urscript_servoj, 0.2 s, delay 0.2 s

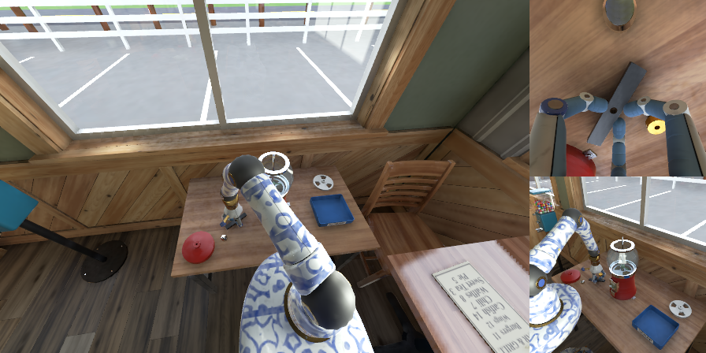R joints -28 64 2 90 -2 26 2, 488 243 8, -1 1 -100, 88 48 0, 23, tips 0 -23 132, 13 10 131, -14 11 131. Torso joints 581. Base. Head -7 49. Camera 18 142 882, 66 -8 -75, -12 -99 0
servoj([-0.4880, 1.1197, 0.0313, 1.5705, -0.0378, 0.4543, 0.0342])
rq_move(215)
set_thumb([0.000, -0.023, 0.132])
set_index([0.013, 0.010, 0.131])
set_middle([-0.014, 0.011, 0.131])
set_torso([0.581])
set_base([0.000, 0.000, 0.0000])
set_head([-0.1215, 0.8485])

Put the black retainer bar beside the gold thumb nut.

servoj([-0.4941, 1.1364, 0.0263, 1.5652, -0.0393, 0.4370, 0.0388])
rq_move(241)
set_thumb([0.000, -0.017, 0.129])
set_index([0.013, 0.005, 0.130])
set_middle([-0.013, 0.006, 0.129])
set_base([0.000, 0.000, 0.0001])
